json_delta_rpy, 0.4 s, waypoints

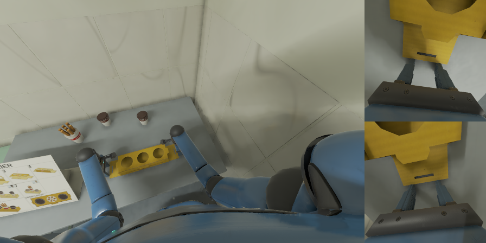R 477 -78 863, 0 -2 -100, 100 8 0, 50. L 442 369 863, 0 3 -100, -100 -8 0, 50. Base. Camera 102 -16 1692, 58 -13 -81, -22 -98 0

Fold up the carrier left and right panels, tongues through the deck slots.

{"right": {"position": {"x": -0.7, "y": 6.6, "z": 19.3}, "rotation": {"roll": 0.9, "pitch": -0.2, "yaw": 0.0}}, "left": {"position": {"x": -0.6, "y": -6.5, "z": 19.4}, "rotation": {"roll": -0.9, "pitch": 0.2, "yaw": 0.1}}, "base": {"forward": -0.1, "left": 0.0, "turn_left": 0.0}}
